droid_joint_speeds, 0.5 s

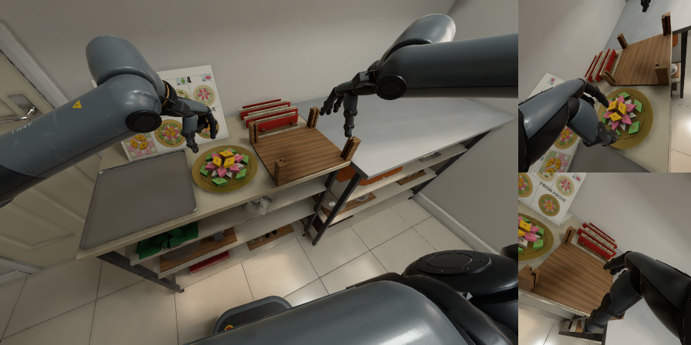R joints 24 134 -18 131 106 -40 39, 498 -346 229, 0 0 -100, 100 0 0, 96, tips 17 -13 122, 29 106 123, 6 107 125, -18 107 121. L joints 68 58 -46 125 71 -78 42, 527 32 212, 0 1 -100, -80 60 1, 32, tips 16 -13 124, 27 -80 125, 6 -44 74, -13 -40 66. Torso joints 587. Camera 126 -20 500, 65 -17 -74, -25 -97 0

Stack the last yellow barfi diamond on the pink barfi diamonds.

done
